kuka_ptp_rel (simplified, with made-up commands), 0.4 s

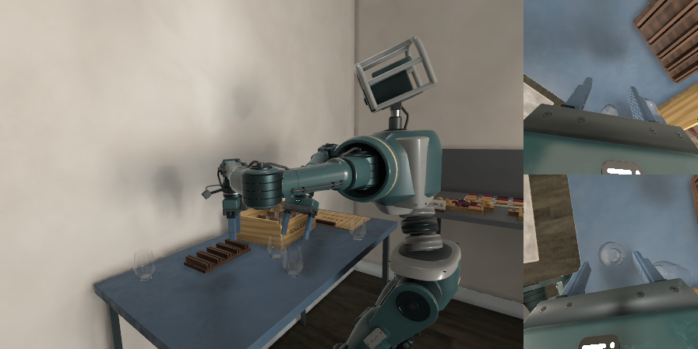R joints 90 -7 -98 100 -100 55 18, 275 217 935, -3 47 -88, 100 5 -1, 76. L joints 87 76 -86 111 90 -91 -111, 401 370 958, 0 0 -100, 56 -83 0, 64. Torso joints 390. Base. Camera -258 988 1281, 65 -75 -15, -76 -65 -4

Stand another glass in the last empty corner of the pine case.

R: PTP_REL {A1 -1.39, A2 -1.95, A3 -1.24, A4 -1.97, A5 -1.23, A6 -1.20, A7 -1.23}
L: PTP_REL {A1 -0.02, A2 0.05, A3 -0.01, A4 -0.02, A5 0.01, A6 0.04, A7 -0.07}
